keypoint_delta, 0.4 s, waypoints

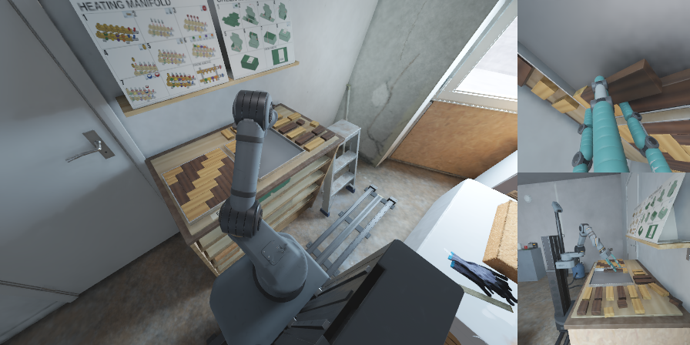R -76 600 727, -35 83 43, 53 55 -64, 53. Base. Camera 659, 0 75 66, 100 0 0

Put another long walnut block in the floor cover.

R499501500491493510507509491 B500499500
